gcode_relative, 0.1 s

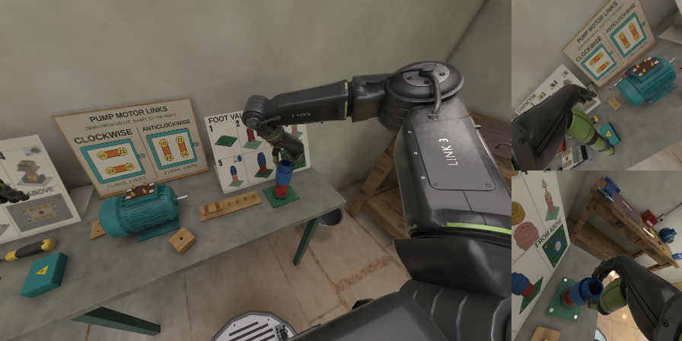R 489 -260 166, 0 -1 -100, -5 -100 1, 36, tips 15 20 124, 24 71 125, 6 72 125, -10 41 57, -22 41 51. L 407 372 260, 0 0 -100, -100 0 0, 96, tips 15 12 123, 21 -106 124, 4 -106 125, -13 -107 122, -28 -104 102. Base. Head -18 43. Camera 101 -25 539, 70 -23 -68, -31 -95 0

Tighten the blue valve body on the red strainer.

T1 G91 G1 X0.0 Y0.5 Z0.0 A0.1 B0.0 C-11.3 S21.2
